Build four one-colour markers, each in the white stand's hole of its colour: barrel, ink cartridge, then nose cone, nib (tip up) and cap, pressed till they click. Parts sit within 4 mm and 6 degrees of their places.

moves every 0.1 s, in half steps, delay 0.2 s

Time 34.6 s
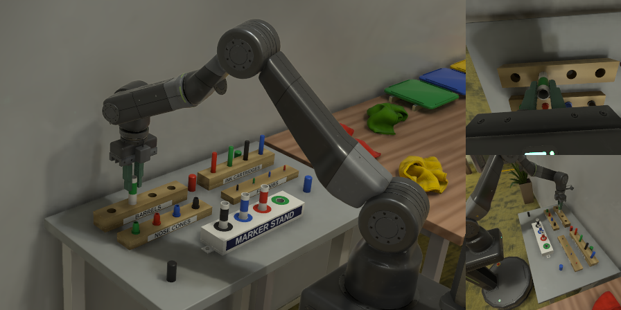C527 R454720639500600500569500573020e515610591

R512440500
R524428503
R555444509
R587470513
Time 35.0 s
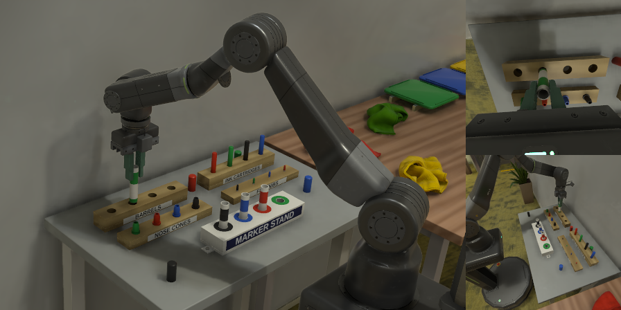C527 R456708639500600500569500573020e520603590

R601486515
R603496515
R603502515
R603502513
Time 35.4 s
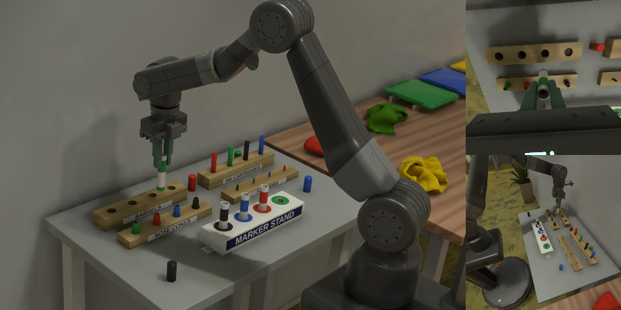C527 R474704642499600500569500573020e530595590

R605500514
R603502515
R603502515
R603502515
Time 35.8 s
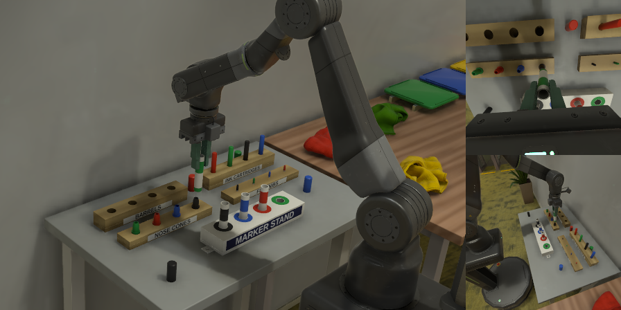C527 R499705646499600500569500573020e544586591

R603500513
R601502513
R601502515
R601502515
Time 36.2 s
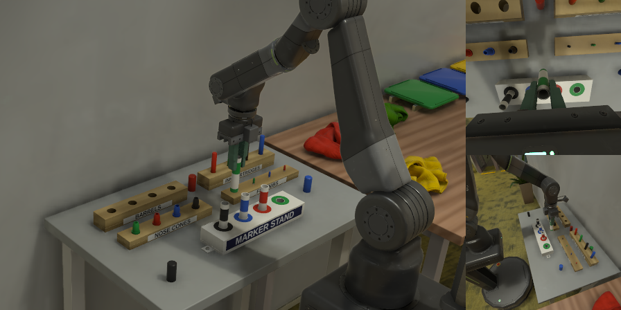C527 R519705649499600500569500573020e553583592

R593506512
R579508510
R558510507
R534512504
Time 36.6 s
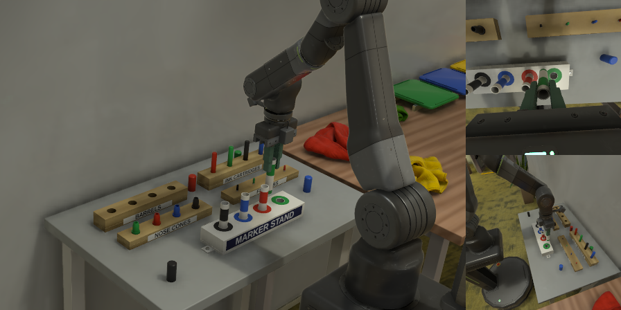C527 R542707652499600500569500573020e564580594

R514508502
R504502499
hold
hold
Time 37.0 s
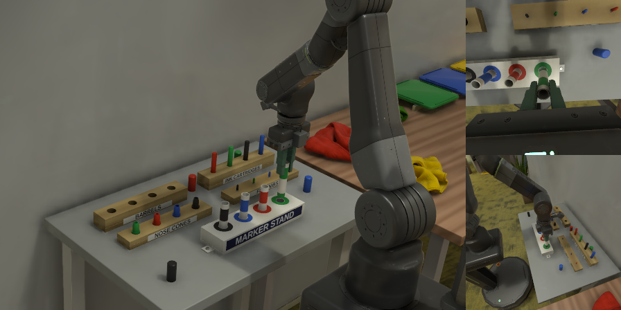C527 R547709653500600500569500573020e565580596

hold
hold
hold
R498498498
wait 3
R503508496
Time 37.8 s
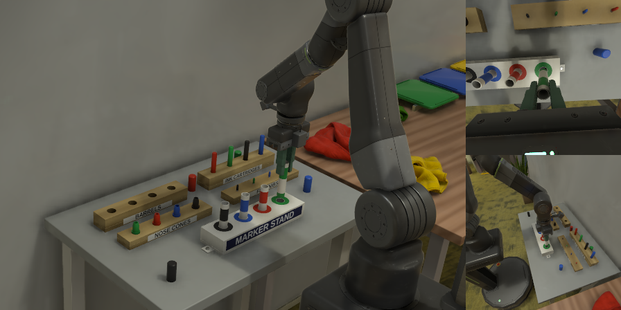C527 R546709653500600500569500573020e565580596

R503516496
R502516498
R500514498
R500518498
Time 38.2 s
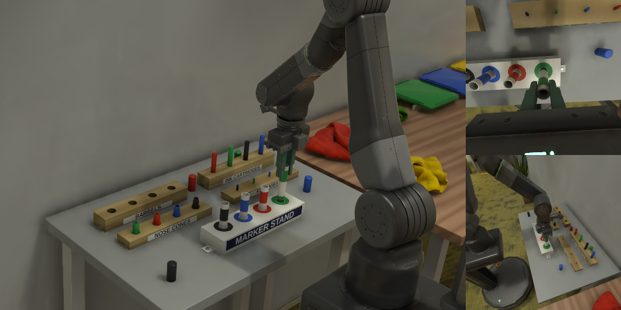C527 R547711653500600500569500573020e564581597

R500524498
R500528500
R500526500
R500520498
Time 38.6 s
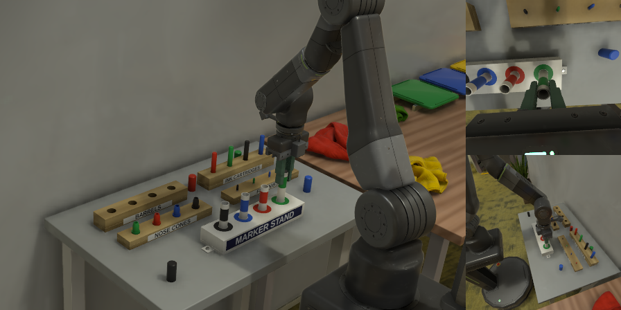C527 R547716653500600500569500573020e562582600

R500514498500500500514
hold
hold
hold
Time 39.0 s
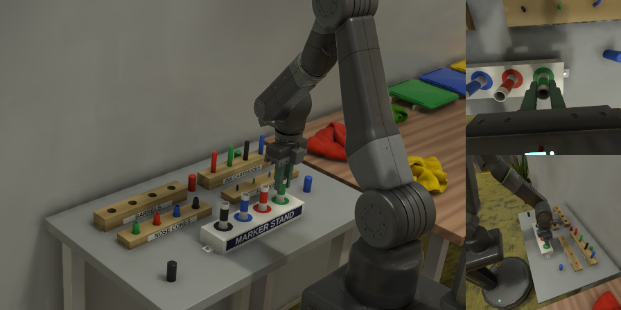C527 R547721653500600500569500573020e560585603

hold
hold
hold
hold
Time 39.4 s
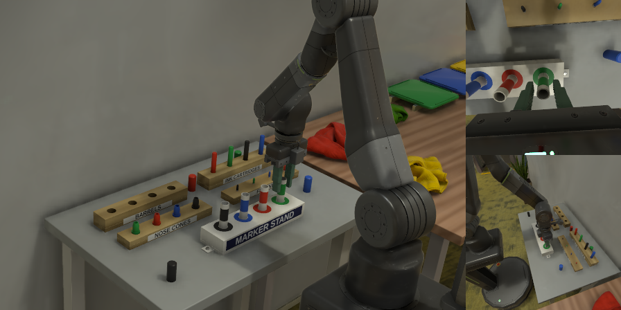C527 R546720653500600500569500573034e560585603

R500484498
R500466500
R497444508
R491432523500500500494
R481448554
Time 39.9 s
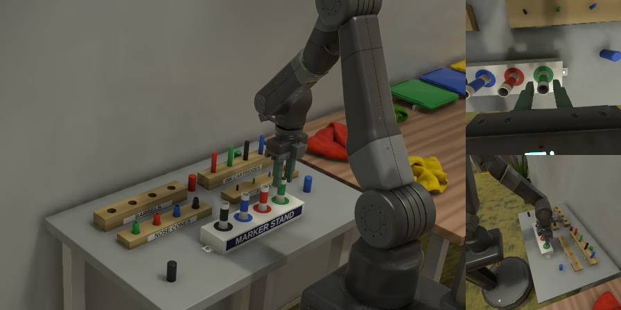C527 R546715653500600500569500573034e561583601

R469476583
R464496594
R463504596
R466506594
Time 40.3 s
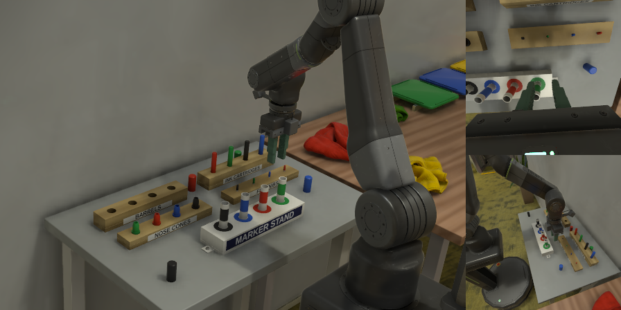C527 R540706670500600499569500573028e561586605

R464504594
R464504594
R466506592
R469510585
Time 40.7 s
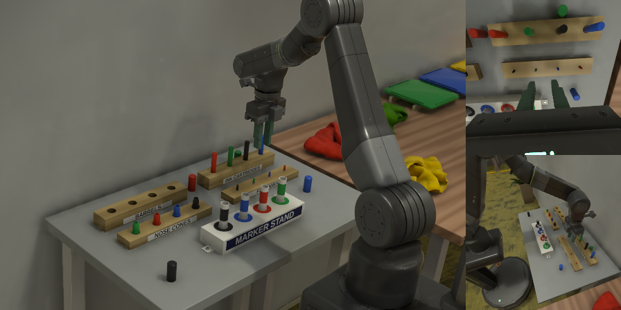C527 R533708689500600499569500573028e556594616

R472510573
R479512552
R488512529
R494506511
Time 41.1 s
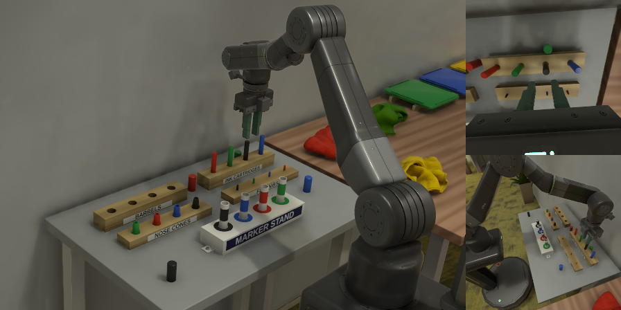C527 R526711708500600499569500573028e551610630

hold
hold
hold
hold
R501512496
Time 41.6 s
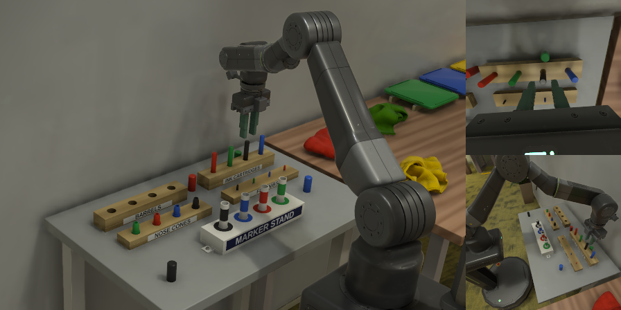C527 R525712710500600500569500573028e550612631

R501524496
R501526496
R501518496
R500508498
